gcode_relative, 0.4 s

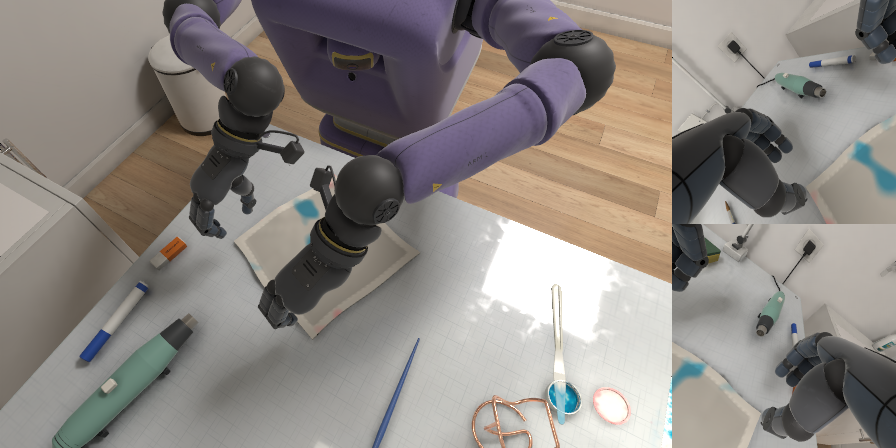R 697 55 854, 0 0 -100, 94 -35 0, 37, tips 17 14 105, 26 67 107, 7 67 107. L 757 220 851, -1 -1 -100, -93 36 0, 37, tips 17 -14 105, 26 -67 106, 7 -67 106. Camera 904 383 1366, -45 -30 -84, -50 87 -5

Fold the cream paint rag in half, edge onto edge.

T1 G91 G1 X-0.7 Y-0.4 Z-26.3 A0.2 B-0.1 C0.0 S37.4
T2 G91 G1 X-0.6 Y0.1 Z-27.4 A0.0 B0.0 C0.0 S37.8
